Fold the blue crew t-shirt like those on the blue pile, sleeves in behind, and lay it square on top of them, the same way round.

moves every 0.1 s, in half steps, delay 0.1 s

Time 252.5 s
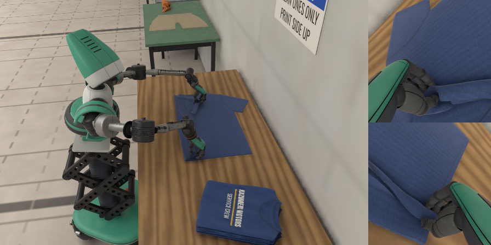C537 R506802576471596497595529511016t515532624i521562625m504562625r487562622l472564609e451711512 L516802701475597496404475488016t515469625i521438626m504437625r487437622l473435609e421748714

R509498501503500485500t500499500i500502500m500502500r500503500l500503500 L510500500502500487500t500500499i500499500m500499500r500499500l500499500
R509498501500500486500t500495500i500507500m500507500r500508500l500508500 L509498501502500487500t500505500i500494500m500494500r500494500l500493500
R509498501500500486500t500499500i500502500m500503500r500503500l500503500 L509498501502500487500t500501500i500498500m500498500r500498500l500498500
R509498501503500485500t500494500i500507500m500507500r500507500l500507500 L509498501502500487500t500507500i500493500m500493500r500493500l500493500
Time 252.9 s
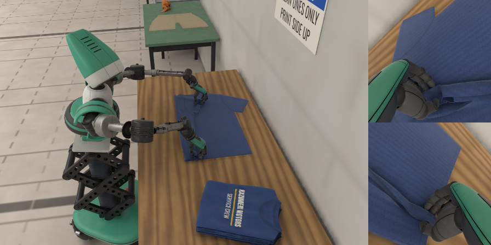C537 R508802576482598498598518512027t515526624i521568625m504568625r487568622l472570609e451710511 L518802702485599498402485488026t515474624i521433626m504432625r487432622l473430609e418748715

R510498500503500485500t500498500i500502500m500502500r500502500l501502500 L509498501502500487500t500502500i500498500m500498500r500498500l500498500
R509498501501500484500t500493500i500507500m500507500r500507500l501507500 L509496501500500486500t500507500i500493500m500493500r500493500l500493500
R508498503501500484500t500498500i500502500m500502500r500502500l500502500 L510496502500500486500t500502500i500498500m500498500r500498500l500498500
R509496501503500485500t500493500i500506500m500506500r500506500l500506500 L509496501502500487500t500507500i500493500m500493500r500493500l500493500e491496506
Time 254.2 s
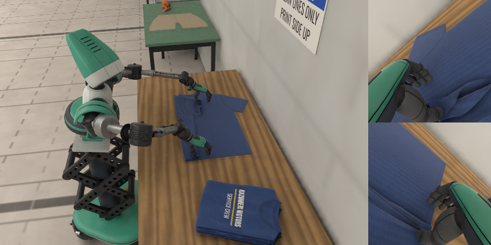C537 R514801577506600501599493512057t515511624i521583625m504583625r487584622l472586609e449712508 L524801702508600501401508488057t515489624i521418626m504417625r487416622l472415610e413749718

R513504499501500496500 L519502504498500499500
R517504500 L525502503
R518504503501500498500 L527502504
R518504503 L527502504
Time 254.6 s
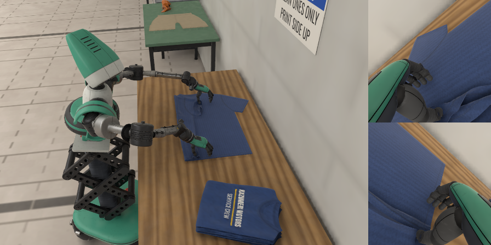C537 R517802577508600501599492512057t515511624i521583625m504583625r487584622l472586609e450713508 L528801703508600500401508488057t515489624i521418626m504417625r487416622l472415610e416750716

R518504503 L525502505
R519502501 L525502505
R518502503 L528500505
R516500501 L528500505
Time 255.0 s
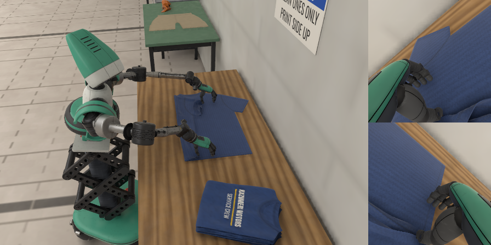C537 R521802577509600501599491512057t515511624i521583625m504583625r487584622l472586609e451714510 L534802704508600500401508488057t515489624i521418626m504417625r487416622l472415610e421750712

R517500500 L527500504
R519498501 L527500504
R518498503 L527498504
R518498503 L527498504
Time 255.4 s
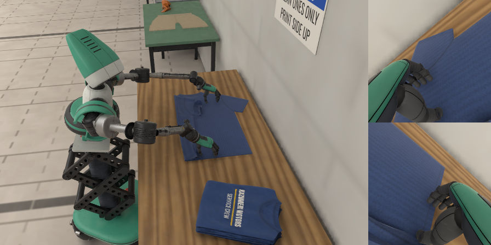C537 R525802578509600501599491512057t515511624i521583625m504583625r487584622l472586609e453714513 L540802705508600500401508488057t515489624i521418626m504417625r487416622l472415610e427750707

R519494501 L527494504
R518488503 L524490504
R519482504 L522484503
R518472503 L518474503
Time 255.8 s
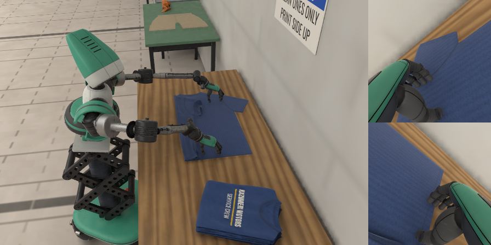C537 R529801578509600501599491512057t515511624i521583625m504583625r487584622l472586609e454713515 L545801706508600500401508488057t515489624i521418626m504417625r487416622l472415610e432749702

R514462500 L513466502
R507454500 L509456504
R504452501 L504452501
R502470501 L503466499
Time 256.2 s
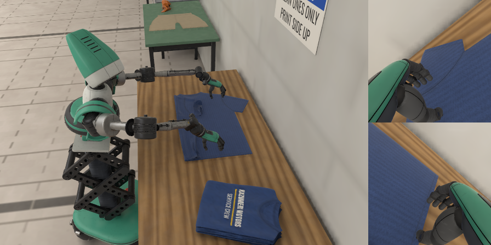C537 R531793578509600501599491512057t515511624i521583625m504583625r487584622l472586609e453710515 L548793707508600500401508488057t515489624i521417626m504417625r487416622l472415610e436745699

L500488500
R500498500
hold
R496498499t500503500i500497500m500497500r500497500l500498500 L496498499t500495500i500502500m500503500r500503500l500501500
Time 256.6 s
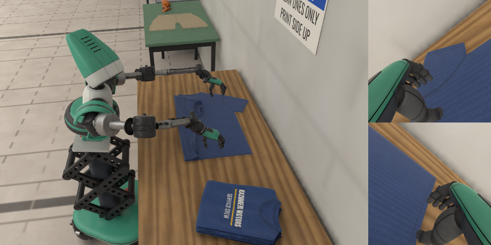C537 R532790579509600501599491512057t515511624i521583625m504583625r487584622l472586609e453708515 L548790707508600501401508488057t515489624i521417626m504417625r487416622l472415610e436744699

R473498501t500509500i500491500m500492500r500492500l500492500 L467492494t500490500i500508500m500508500r500508500l500507500
R451498500t500512500i500488500m500488500r500488500l500489500 L435490489t500487500i500512500m500512500r500512500l500510500e434510574
R440498502t500511500i500488500m500488500r500488500l500489500 L414492487501500498500t500489500i500512500m500512500r500512500l500510499
R440502502t500510500i500488500m500488500r500487500l500489500 L407498484t500490500i500513500m500512500r500512500l500509499
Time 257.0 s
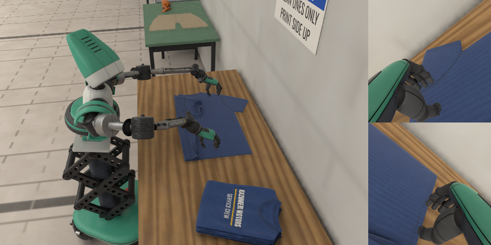C537 R525790579509600501599491512038t515520624i521573625m504573625r487574622l472576610e451707512 L540789705509600501401509488037t515479624i521427626m504427625r487426622l472423610e429745707

R438506501t500510500i500495500m500495500r500494500l500490500 L408504482t500492500i500506500m500505500r500506500l500511500
R436512502t500503500i500495500m500494500r500494500l500495500e485508475 L408510482t500497500i500506500m500505500r500506500l500505500
R438514501t500504500l500497500 L410516482t500497500m500503500l500505500
R442518503499500502500t500503499i500497499m500498499 L414522484t501496499i500505499
